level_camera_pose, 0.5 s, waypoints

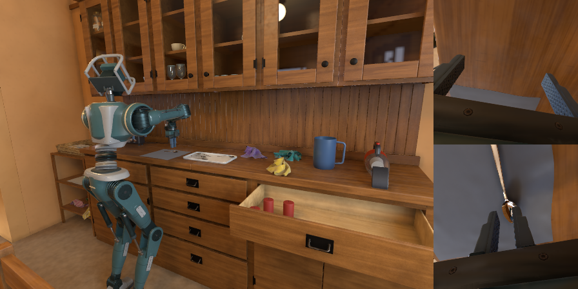R -344 359 1781, 0 100 0, 53 0 85, 20. L -633 295 1885, 1 100 0, 54 -1 84, 110. Base. Camera 599, -1 20 98, 100 3 0
R414590695500600500553500585020 L342574721501600500554499584110 B500500500

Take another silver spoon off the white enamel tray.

R453589663500600500553500585020
